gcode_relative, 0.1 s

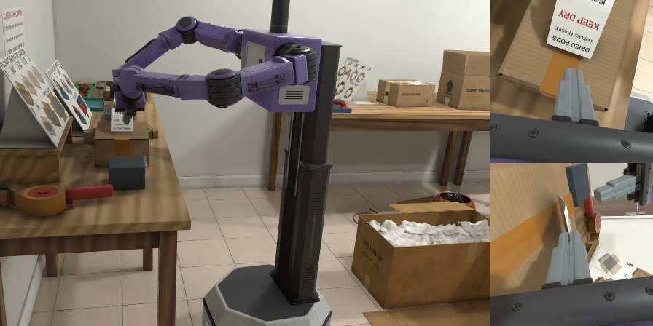R 563 -218 181, 9 90 -42, 5 41 91, 0. L 563 -53 177, 5 -67 -74, -100 -8 0, 0. Base. Camera 719 1638 589, -32 -90 -31, -95 31 6

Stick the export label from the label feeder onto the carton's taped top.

T1 G91 G1 X-0.4 Y-2.9 Z-7.3 A0.0 B0.0 C0.0 S0.0
T2 G91 G1 X0.6 Y-9.3 Z-4.9
